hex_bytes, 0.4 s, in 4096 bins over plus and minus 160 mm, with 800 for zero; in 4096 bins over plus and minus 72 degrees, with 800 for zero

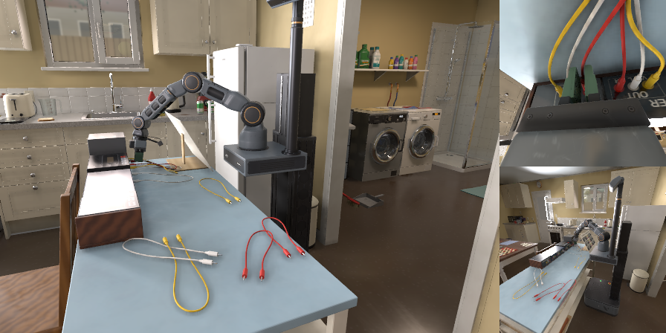R -565 420 1553, -15 99 -6, 40 0 -92, 10. Base. Camera 472, 0 28 96, 100 -1 0

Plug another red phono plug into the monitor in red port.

7887F780F80B7F47FFFFF800800800
